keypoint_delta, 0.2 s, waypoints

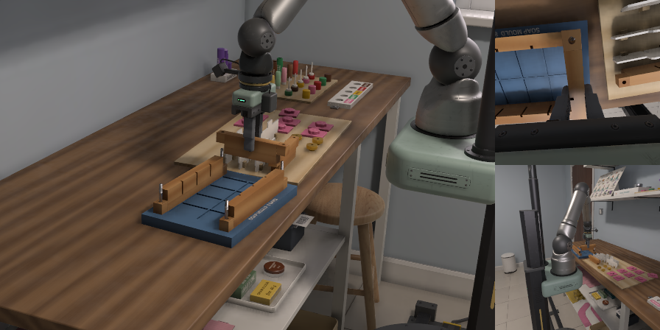R 30 534 1529, 0 100 0, 46 0 89, 19. Base. Camera 639, 1 36 93, 100 -4 0

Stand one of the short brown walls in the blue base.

R499502501510500515493500481 B500500500
